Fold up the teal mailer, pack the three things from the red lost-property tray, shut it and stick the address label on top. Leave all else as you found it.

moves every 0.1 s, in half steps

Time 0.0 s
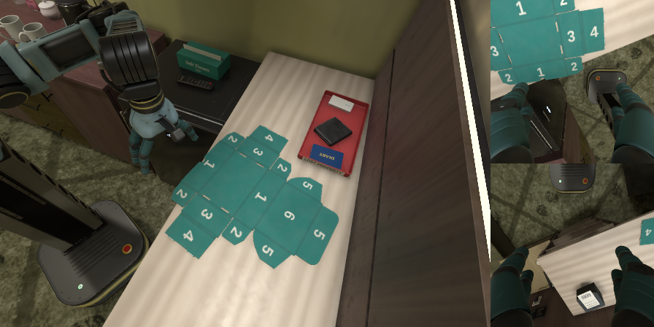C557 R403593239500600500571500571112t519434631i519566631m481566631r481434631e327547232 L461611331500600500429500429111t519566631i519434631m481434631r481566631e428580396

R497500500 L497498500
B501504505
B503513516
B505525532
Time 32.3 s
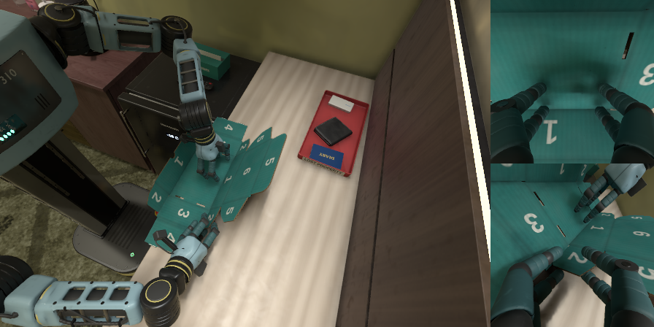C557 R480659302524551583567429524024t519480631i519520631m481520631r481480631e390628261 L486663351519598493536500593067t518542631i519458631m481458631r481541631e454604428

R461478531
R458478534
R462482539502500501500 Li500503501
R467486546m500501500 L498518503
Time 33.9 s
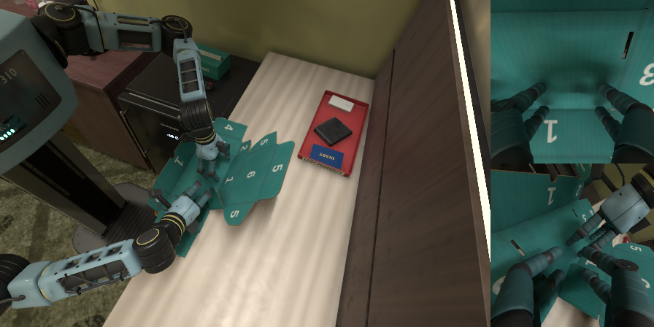C557 R473654323524551583567430523024t519480631i519520631m481521631r481480631e386633262 L486663352519598492537501593068t519541631i519457631m481458631r481541631e454604429

R471488430 Lt500498501
R479492426m500499500
R489496433
R497498446 Lt500497501i500504500
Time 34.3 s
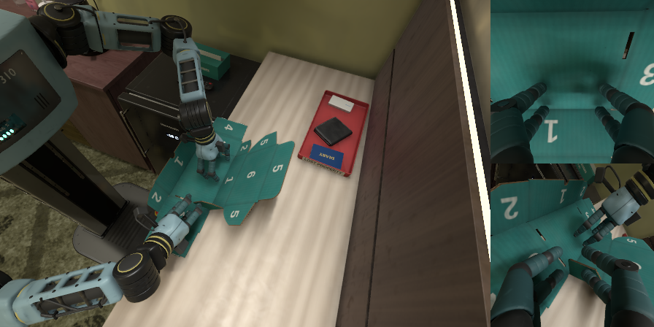C557 R469652311524550583567430523024t519480631i519520631m481520631r481480631e381632256 L486663351519598492537500593067t519542631i519458631m481458631r481541631e454604429

R500498466 Li500504500
hold
hold
hold
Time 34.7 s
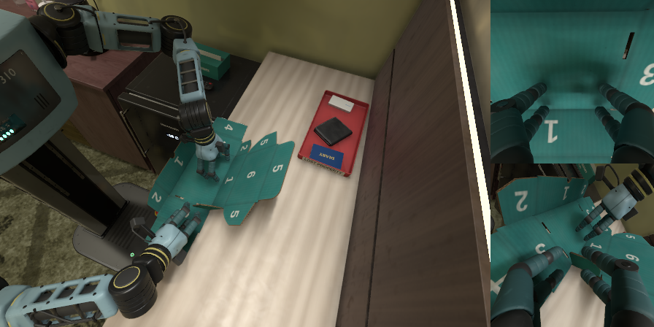C557 R469652306524550583567430523024t519480631i519520631m481520631r481480631e380631255 L486663351519598493536500593067t519542631i519458631m481458631r481541631e454604429

hold
R482506502491500489500
R462512502482500477500
R446514500476500468500
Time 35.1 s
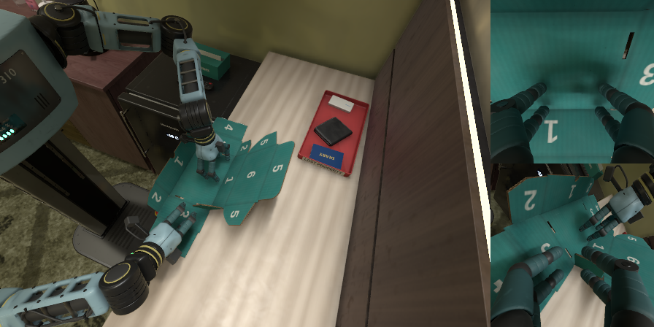C557 R465653306528553580561426528024t519480631i519520631m481520631r481480631e376632253 L486663351519598493536500593067t519542631i519458631m481458631r481541631e454604428

R441512500476500465500
R442510498476498465500
R442508498476498465500
R444506497473498466500 Li500505501
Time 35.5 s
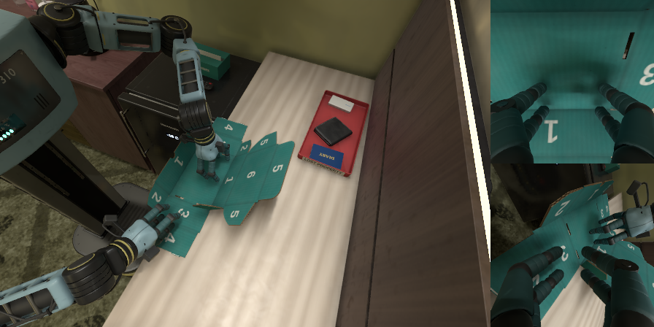C557 R457655306539557572547420538024t519480631i519520631m481520631r481480631e362634247 L486663351519598493536500593067t519542631i519458631m481458631r481541631e454604428

R444506499473500466500 Lt500496500
R447506499476500465500
R450506501476500465500
R454506502476498465500
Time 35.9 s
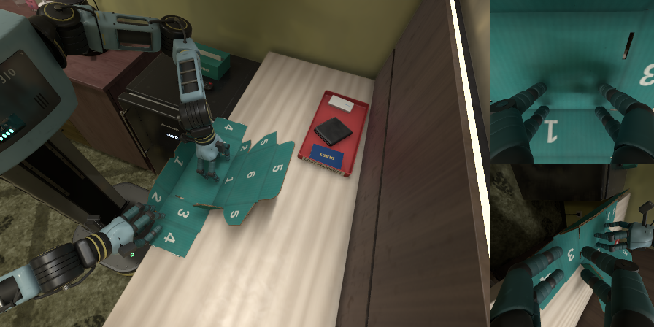C557 R447656305553558562527419553024t519480631i519520631m481520631r481480631e348632243 L486663351519598493536500593067t518542631i519458631m481458631r481541631e454604429

R458508504474498467500 Li500505501
R460512508474498467500 Lt501496501
R463514510474500467500
R467514511476500468500
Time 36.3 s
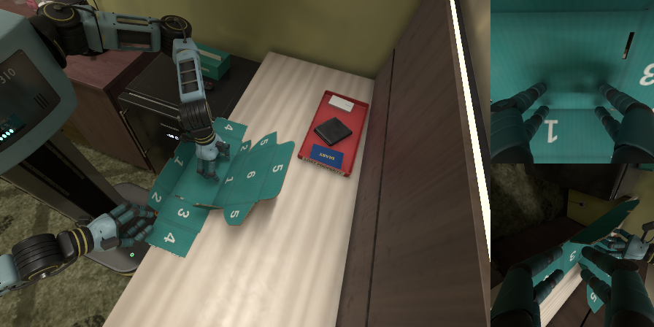C557 R440658306565555553511425565024t519480631i519520631m481520631r481480631e338629241 L486663351519598493537500593067t519542631i519458631m481458631r481541631e454604429

R475514514481500472500
R491510526487500481500
R507504539
R518500540
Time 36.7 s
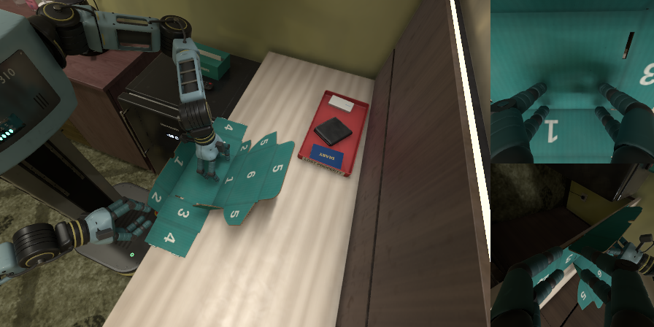C557 R439659310570551549503429570024t519480631i519520631m481520631r481480631e334631244 L486663351519598493537500593067t519542631i519458631m481458631r481541631e454604428

R524496532
R534488517
R543480506
R550478499
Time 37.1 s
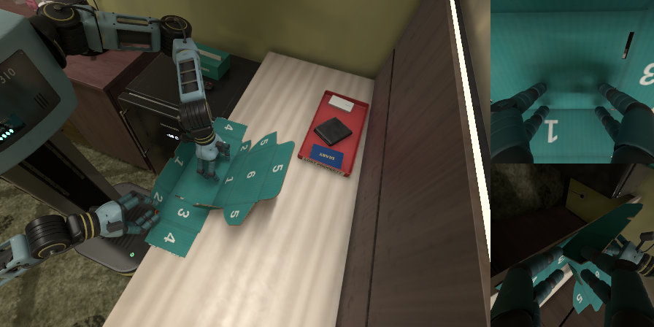C557 R445657313570552549503429570023t519480631i519519631m481520631r481480631e339636248 L486663351519598493537500593067t519542631i519458631m481458631r481541631e454604428

R553480498
R555484505 Lt500495500
R554488514i500502501 Li500505501
R550492523i500503501
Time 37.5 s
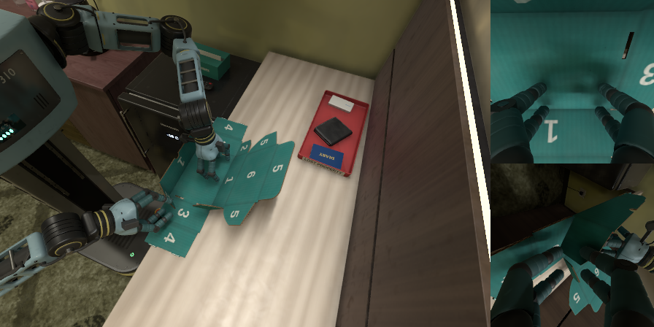C557 R453655313570552549503429570022t519480631i519518630m481520631r481480631e349639250 L486663351519598493537500593067t519542631i519458631m481458631r481541631e454604429

R546496533
R537498541i500503501
R527502549 Lt500496500
R516504553
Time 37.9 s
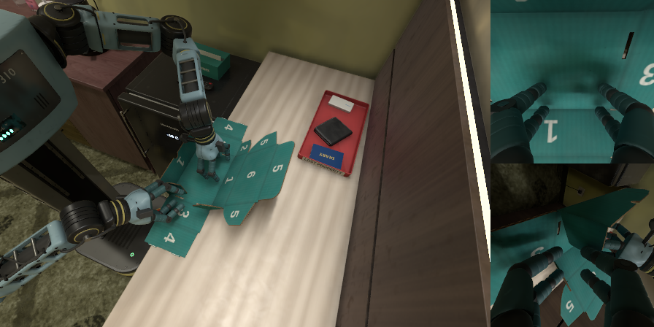C557 R460654321570552549503429570023t519480631i519519631m481520631r481480631e357642255 L486663352519598492537500593067t519542631i519458631m481458631r481541631e454604429

R507508556i500503501 Li500506500
R497510552
R493510541
R496500509 Lt500496501
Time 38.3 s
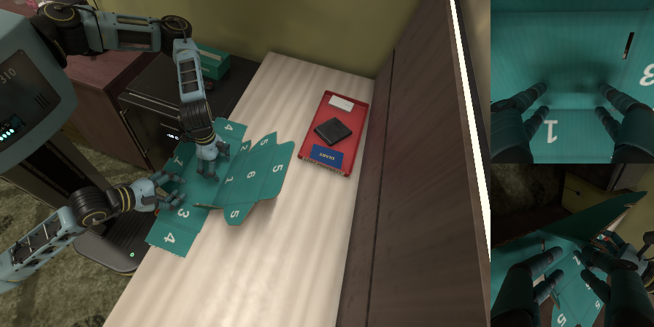C557 R460656328570551549503429570024t519480631i519520631m481520631r481480631e359646261 L486664352519598492536500593067t518542631i519458631m481458631r481541631e454604429

R501488474
R501482444 Li500507501
R491484430
R478488428i500499500
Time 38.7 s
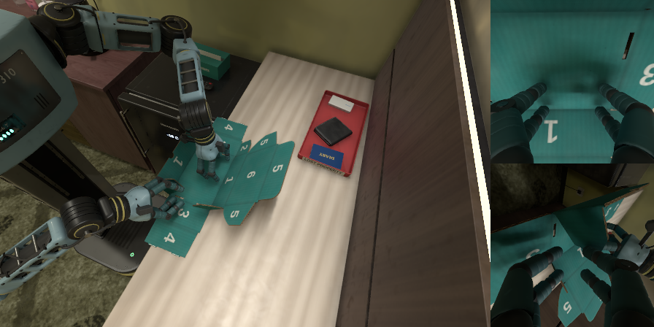C557 R460653321570552549503429570025t519480631i519521632m481520631r481480631e357643256 L486663351519598493536500593067t518542631i519458631m481458631r481541631e454604428

R470490432
R466494444
R469496458
R479498475
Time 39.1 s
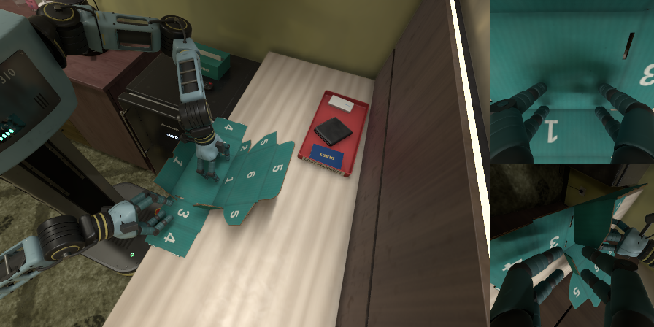C557 R454652311570551549503429570024t519480631i519520632m481520631r481480631e349637248 L486663351519598493536500593067t518542631i519458631m481458631r481541631e454604429

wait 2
Lt501495501
hold
R497504500t500505500i500494500m500494500r500506500
R478516497509508501500
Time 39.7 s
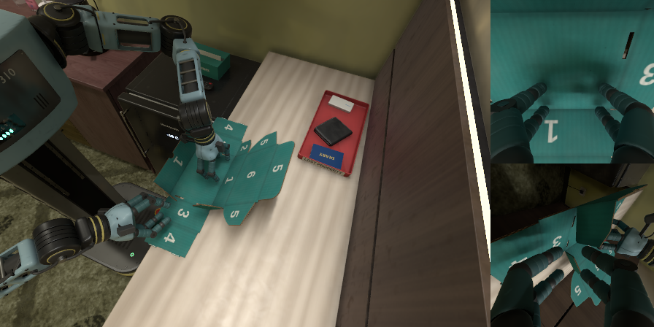C557 R453652309570551549503429570024t519480631i519520632m481520631r481480631e348636246 L486663351519598493537500593067t519542631i519458631m481458631r481541631e454604428

R456530493520518502500t500505500i500494500m500494500r500506500
R435538491531526505500t500505500i500494500m500494500r500506500 Lt500495500
R425542488534530504500t500505500i500494500m500494500r500506500
R426542484535532506500t500505500i500494500m500494500r500506500
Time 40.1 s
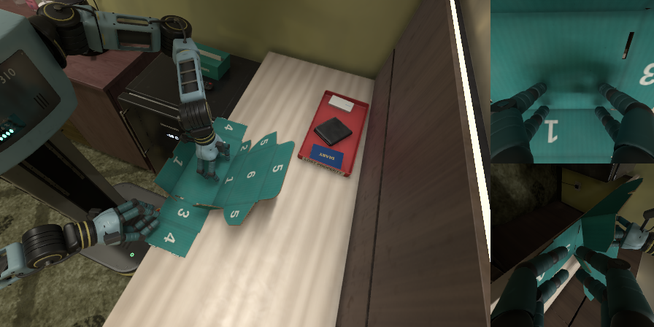C557 R443658307576546547513419558008t519488631i519512632m481511631r481488632e333635248 L486663351519598493537500593067t519542631i519458631m481458631r481541631e454604428

R431546480535532506500t500505500i500494500m500494500r500506500
R446550476535532506500t500505500i500494500m500494500r500506500
R461556475534530504500t500505500
R480566473534532504500t500507497i500489495m500489495r500511495
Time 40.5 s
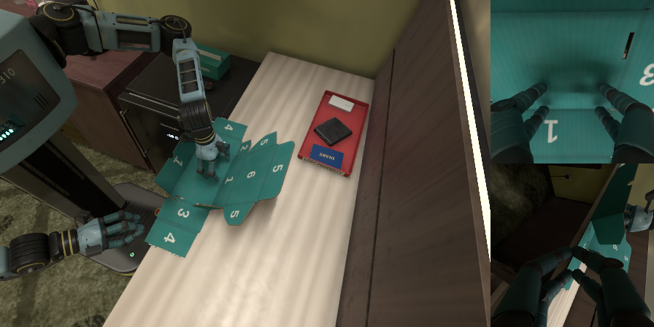C557 R434665304582540542524411538000t519492631i519507632m481507632r481493632e318633253 L486663351519598493536500593067t518542631i519458631m481458631r481541631e454604429

R494574474534530504500t500516491i500475485m500475485r500525485
R508570479528526505500t500510495i500484492m500484492r500516492
R519558484519520504500t500503499i500493497m500494497r500507497
R529536494510512503500t500502499i500495497m500495497r500506497
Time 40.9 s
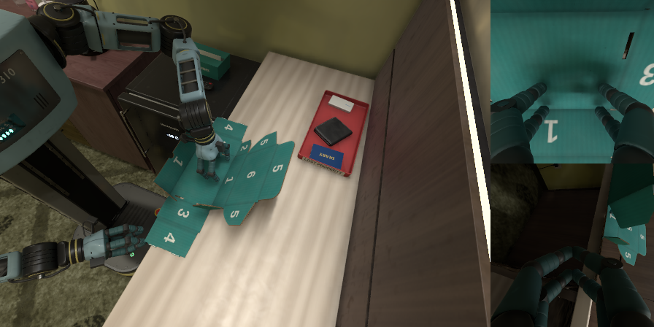C557 R433676299587534534531406516000t519495630i519505631m481505631r481494631e315637259 L486663351519598493536500593067t518542631i519458631m481458631r481541631e454604429

R535516503t500502499r500505497
R530502506502500501500
R524490505500496500500t500502499
R516464499501486498500i500495498m500495498 Lt501495500
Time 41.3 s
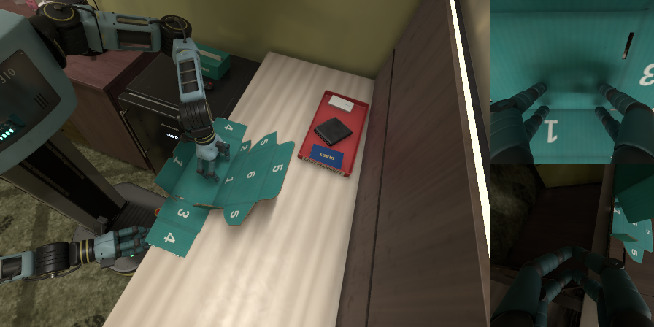C557 R438679299588534533532406512000t519494631i519506631m481506631r481494631e319641261 L486663351519598492536500593067t518542631i519458631m481458631r481541631e454604429

R508440496501476496500
R506426495502470494500
R507426497503470495500r500505498
R512436504502472497500
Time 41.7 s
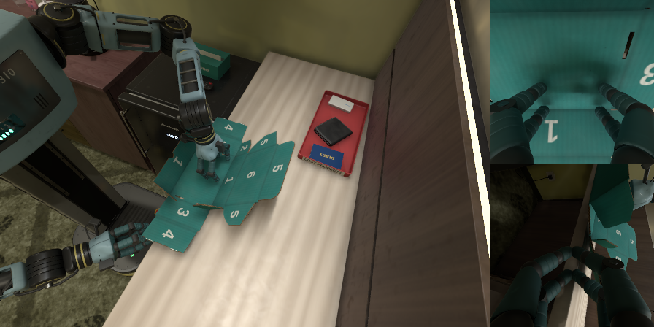C557 R440668299583530547526405515000t519493631i519506631m481506631r481494631e328628243 L486663351519598492537500593067t519542631i519458631m481458631r481541631e454604429

R514454500501476498500m500496498
R517468493500480500500t500502499
R518476488499482502500
R524474490497482505500r500504498
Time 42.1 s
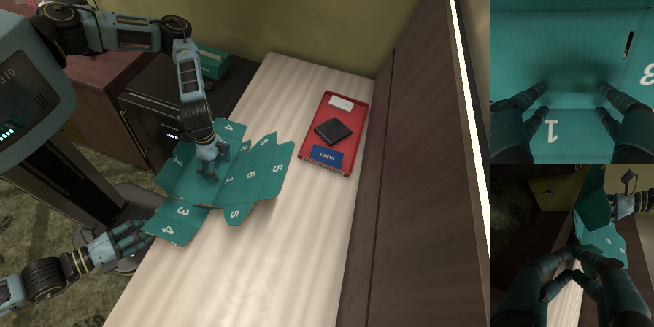C557 R443661299577529557523404518000t519493631i519506631m481506631r481494631e343611231 L486663351519598492537500593067t519542631i519458631m481458631r481541631e454604429

R534470497494484508500 Lt500494501
R542468510491486513500t500502499i500496498
R543468533488488513500i500497498m500496498
R539474555487490515500
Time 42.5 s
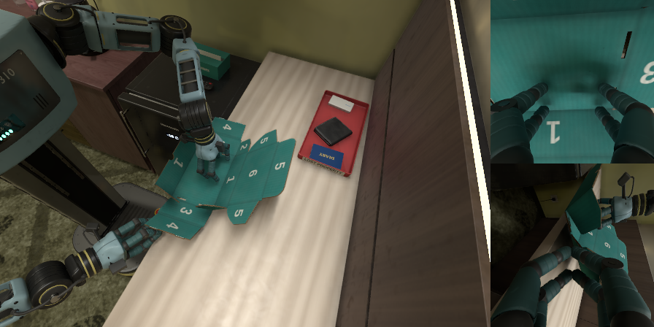C557 R448656300570536562527407524000t519493631i519505631m481506631r481493631e355599229 L486663351519598493537500593065t519542631i519460631m481458631r481541631e454604429

R538484574488490513500t500502499
R538492581488488513500r500504498
R536492580486486512500 Li500503500
R534494576485486514500
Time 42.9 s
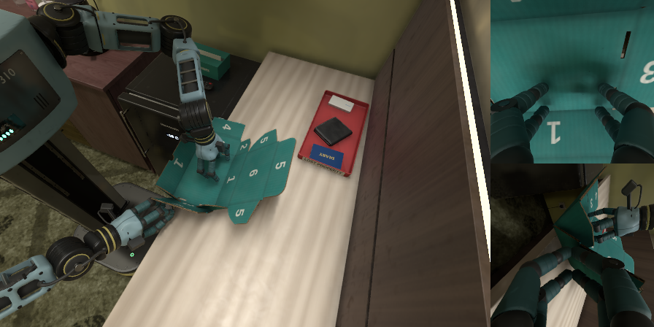C557 R455654312562546564532411533000t519492631i519505630m481506631r481493631e370595232 L486663351519598493537500593065t519542631i519461631m481458631r481541631e454604429

R533496578482486514500m500497498 Li500502501
R530500575482488514500e593454549 Li500502501
R526502567486494512500t500502499i500498499e572478544 Li500501501
R519502553491498509500 Lt500495500
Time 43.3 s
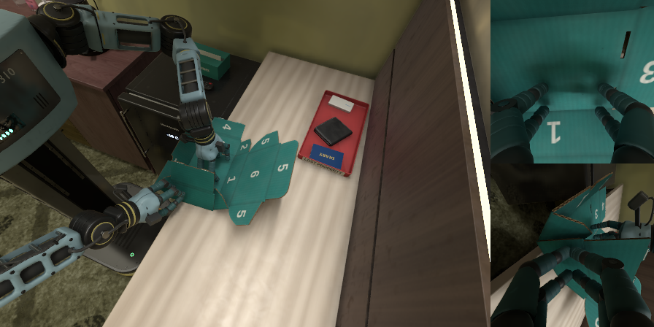C557 R460654324553557563536418543000t519491631i519503629m481507630r481494631e385587240 L486663351519598493537500593065t519542631i519461631m481458631r481541631e454603429

R511502533t500507497i500494498m500491496r500509496
R504500508500500500500t500516492i500479487m500476486r500523486 Li500500501
R493498483505500496500t500524485i500467475m500465474r500535474
R486498458509502491500t500525485i500466473m500464472r500536472 Li500499501
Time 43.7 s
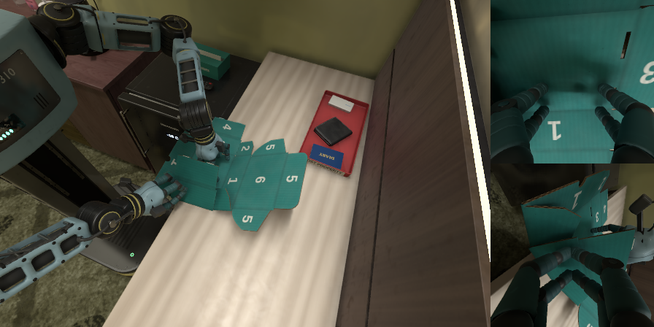C557 R461654327552558562537419545000t518493630i519504630m481505630r481495630e388587241 L486663352519598493537500593065t518542631i519460631m481458631r481541631e454604429

R475500435514508488500i500466473 Li500499501
R467502422515512486500t500524485
R461504423514512488500i500465473m500464472r500536472
R462502436510510490500t500524485 Li500499501
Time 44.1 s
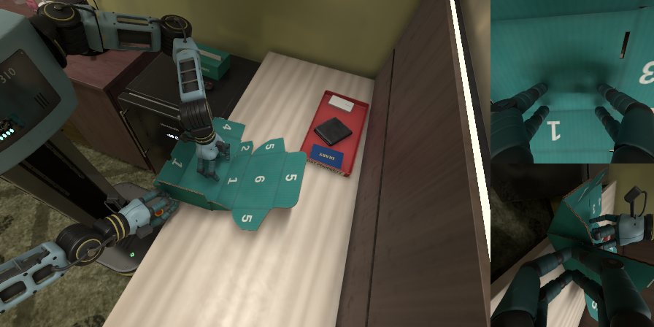C557 R455654315559549564533413536000t518494629i519504629m481505630r481495630e373592233 L486663352519598492537500593065t518541631i519460631m481458631r481541631e453604429

R468502452506508495500 Lt501496500
R476502468t500525485m500463472r500537472 Li500498501
R487502484503502500500t500522487i500467476m500466475r500534475 Lt501497500
Rt500517491i500475483m500474482r500526482
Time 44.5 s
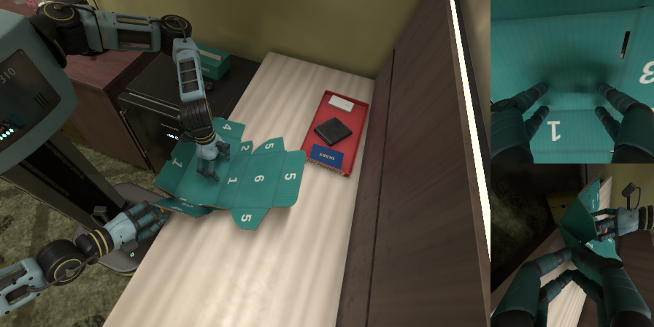C557 R451654308563545563532411532000t518495629i519504630m481504630r481495631e364593230 L486663352519598492537500593065t519541631i519460631m481458631r481541631e453604429

Rt500510495i500483490m500483489r500518489 Li500497501
Rt500503498i500493496m500492495r500508495 Lt500497501
Rt501500500i500499499m500498498r500502498
R490500503497498500500t500500499 L497516500498500499500
R468498507490496503500t500501500m500498499 L497516500494500501500t500498501i500496501
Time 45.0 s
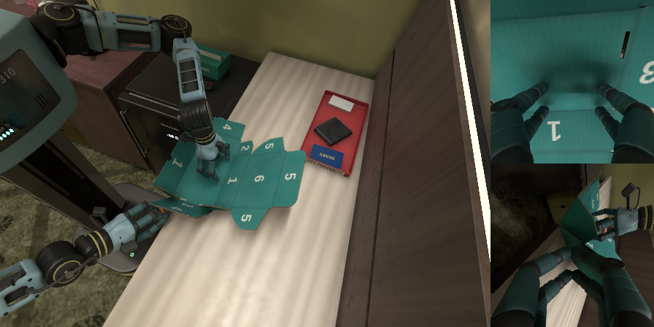C557 R450654308563545563532411532000t519492630i519506630m481506630r481493630e364593230 L486663352519598492537500593065t519541631i519460631m481458631r481541631e453604429

R452490515481494506500 L498514503488502503500
R446480530473492510500 L499508504478504507500
R458468549466488513500t500499501i500503501m500502501r500498501 L500504507470506511500i500499500
R479456564460486515500 L499502509462508515500t501497501i500501499
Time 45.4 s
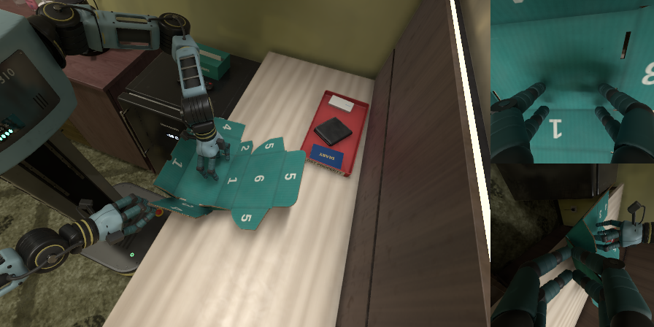C557 R443652311559555560534416543000t518492630i519506630m481507630r481493630e363589229 L486663352516598486539506592069t518542631i519456632m481458631r481541631e452604433

R504450574456484517500i500502501 L499500512457508516500i500502499
R528448581452482520500t500501498i500498498m500498498r500502498 L499498512454508516500
R550454582449482520500t500511493i500482489m500482489r500518489 L500498510457508516500
R570464577449482520500t500520487i500470478m500470478r500530478 L499498509460508515500
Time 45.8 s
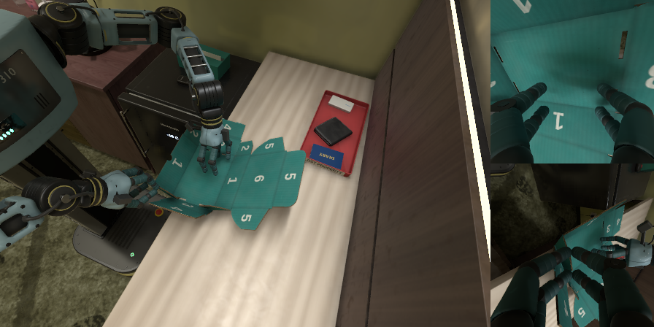C557 R445643325545577545536438570000t518493629i519505629m481506629r481494629e383572240 L486660354505593463542532585066t519541631i519458631m481458631r481541631e447603442

R584480568450484518500t500520487i500470477m500470477r500530477 L498500506464506513500
R594496555453484518500t500513493i500479486m500479486r500521486 L498500503471504509500t501500500
R598514538457484516500t500506497i500488493m500488493r500512493 L497502500479502505500t501502500
R598532518462486515500t500499500i500498498m500498498r500502498 L497502498488502503500t500504500
